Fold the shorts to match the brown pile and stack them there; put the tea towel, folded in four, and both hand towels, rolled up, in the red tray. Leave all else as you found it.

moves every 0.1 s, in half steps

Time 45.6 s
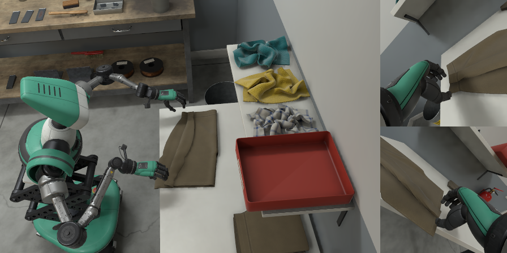C548 R447849489539592503592461505043t515518625i521575626m504576625r487575622l473578609e366839413 L466849595540592502408540495042t515482625i521425625m504425625r487424621l472422609e364834652

R496444499500500513500e529478509 L489444498500500513500
R498458501499500509500 L494458500501500508500
R498478501 L496476501500500506500
hold
R500498500 L500498500
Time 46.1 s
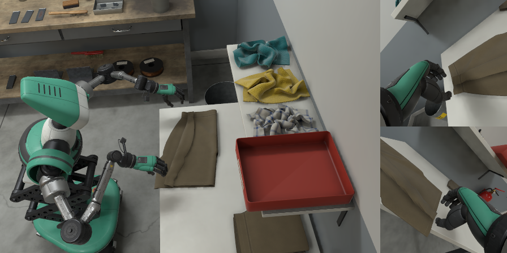C548 R446842489534594502594466506042t515518625i521575626m504576625r487575622l473578609e370835415 L464842595534594502406534495042t515482625i521425625m504425625r487424621l472422609e368832650

hold
hold
hold
L509502495499498504500t500505500i500495500m500495500r500495500l500495500
L521504489498498511500t500511500i500489500m500489500r500490500l500490500
L533506480498498520500t500516500i500485500m500485500r500485500l500486499
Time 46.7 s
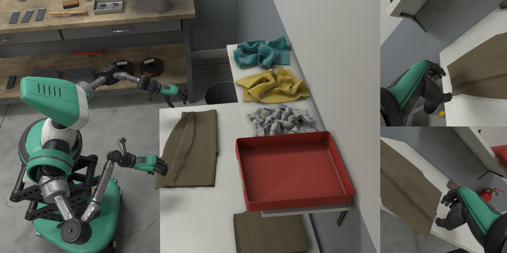C548 R446842490534594502594466506042t515518625i521575626m504576625r487575622l473578609e371835415 L467843594528596501404528493056t515488625i521417625m504417626r487417621l472415609e371833648

L539510478498496526500t500518500i500484500m500483500r500483500l500485497
L540512476497496528500t501517500i500483500m500482500r500485500l500486495
L537512477497496528500t501515498i500487500m500484500r500488500l500490495
L532512481499496528500l500493496
L528514484499494528500i500496499r500494500l500495497
